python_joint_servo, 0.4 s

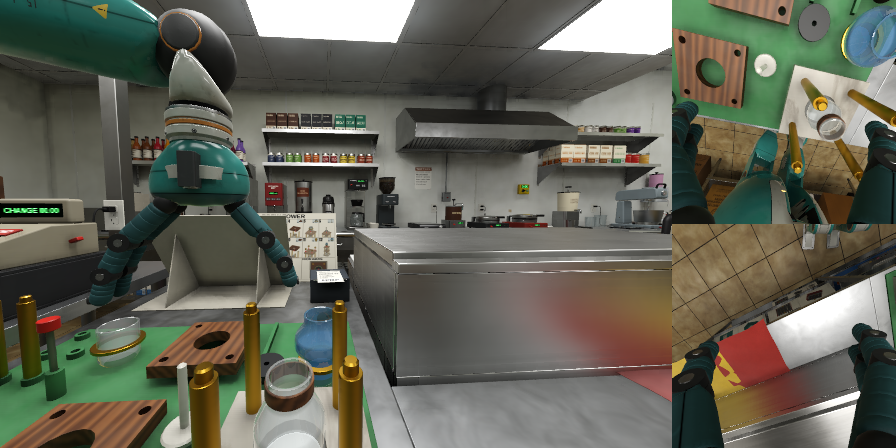R joints 103 89 -62 106 116 -109 -43, 377 -321 360, 0 0 -100, 0 100 0, 126, tips 0 -75 146, 12 74 147, -12 74 147. L joints 104 81 -86 123 -75 81 4, 372 237 201, 0 0 -100, 53 -85 0, 126, tips 0 87 138, 12 -86 139, -12 -86 139. Torso joints 481. Base. Head 19 4. Camera 195 30 283, 94 33 -7, 33 -95 0
right.servo_j([1.804, 1.546, -1.084, 1.859, 2.022, -1.898, -0.749])
right.gripper.move(0.126)
right.move_thumb(0.000, -0.075, 0.146)
right.move_index(0.012, 0.074, 0.147)
right.move_middle(-0.012, 0.074, 0.147)
left.servo_j([1.819, 1.414, -1.508, 2.154, -1.304, 1.409, 0.078])
left.gripper.move(0.126)
left.move_thumb(0.000, 0.087, 0.138)
left.move_index(0.012, -0.086, 0.139)
left.move_middle(-0.012, -0.086, 0.139)
torso.move(0.481)
base.move(0.000, 0.000, 0.000)
head.move(0.333, 0.065)

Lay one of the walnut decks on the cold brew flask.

left.servo_j([1.744, 1.433, -1.524, 2.019, -1.348, 1.390, -0.134])
left.move_thumb(0.000, 0.088, 0.137)
left.move_index(0.012, -0.087, 0.139)
left.move_middle(-0.012, -0.087, 0.139)
